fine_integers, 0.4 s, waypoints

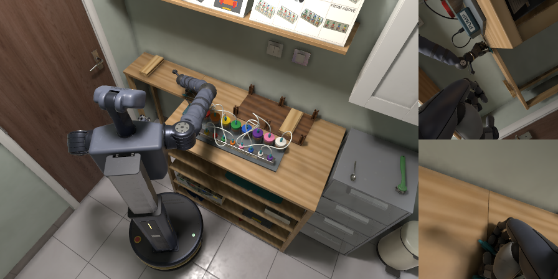R 708 -248 856, 9 18 -98, 59 -80 -9, 8, tips 18 30 105, 18 63 107, 7 43 71, -10 40 63, -22 40 57. L 406 60 965, 85 50 -16, -50 86 0, 15, tips 17 -26 106, 17 -68 108, 7 -44 74, -10 -40 66, -21 -39 59. Base. Camera -661 -315 2204, 58 -2 -81, -7 -100 -3
70789,-24821,85637,-28455,-9183,-2103,810,1758,2984,10464,1837,6251,10682,671,4336,7144,-985,4024,6325,-2156,3961,5722,40623,6044,96478,-4556,16828,3888,1512,1686,-2578,10614,1704,-6827,10789,654,-4353,7435,-964,-4018,6568,-2122,-3886,5920,0,0,0

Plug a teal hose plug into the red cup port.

70780,-24922,85630,-28462,-9173,-2096,512,1767,3275,10664,1837,5956,10779,571,4336,7444,-985,4024,6625,-2156,3861,5922,40629,6045,96472,-4570,16826,3903,1530,1650,-2589,10604,1674,-6814,10788,654,-4356,7448,-968,-4034,6566,-2098,-3874,5910,0,0,4
